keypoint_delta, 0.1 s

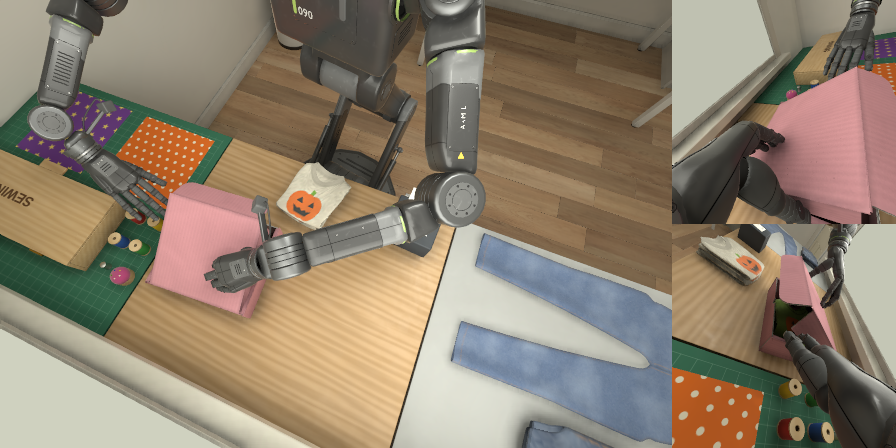R -500 693 369, 0 100 0, 78 0 -62, 30, tips 55 104 74, 27 143 96, 4 155 100, -18 145 98, -40 123 85. L -226 668 175, -18 94 30, 94 7 34, 95, tips 16 7 124, 21 -101 126, 4 -104 125, -13 -104 122, -28 -102 104. Base. Camera 779, -1 93 37, 100 1 0

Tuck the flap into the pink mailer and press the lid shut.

R508481539503500504489501502t500500500i500500500m500498502r500500500 L491498497524491505513510507t499503499i499497499m500501500r500500499l500499499 B500500500
